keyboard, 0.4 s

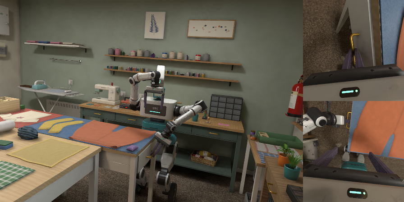R 40 346 1695, 0 100 0, -95 0 32, 128. L 63 674 1520, -46 89 -2, -85 -43 30, 10. Base. Camera 724, 1 17 98, 100 -8 0

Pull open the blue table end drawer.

L> d36 s12 x10
